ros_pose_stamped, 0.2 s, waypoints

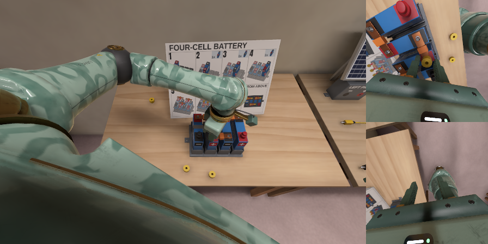R 394 -343 227, 1 0 -100, -83 -56 0, 52. L 382 76 144, 0 -1 -100, -100 6 0, 34. Base. Camera 98 35 647, 45 27 -85, 52 -86 0
right_pose: {position: {x: 0.3937, y: -0.3430, z: 0.2274}, orientation: {x: -0.882, y: 0.471, z: -0.002, w: 0.002}}
right_gripper: {position: 0.0516}
left_pose: {position: {x: 0.3816, y: 0.0757, z: 0.1442}, orientation: {x: 0.684, y: -0.729, z: 0.005, w: 0.003}}
left_gripper: {position: 0.0343}
base: {forward: 0.0000, left: 0.0000, turn_left: 0.000}

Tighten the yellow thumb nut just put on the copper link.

right_pose: {position: {x: 0.3935, y: -0.3427, z: 0.2277}, orientation: {x: -0.882, y: 0.471, z: -0.002, w: 0.002}}
left_pose: {position: {x: 0.3811, y: 0.0758, z: 0.1440}, orientation: {x: 0.689, y: -0.725, z: 0.005, w: 0.003}}
base: {forward: 0.0000, left: -0.0001, turn_left: 0.000}
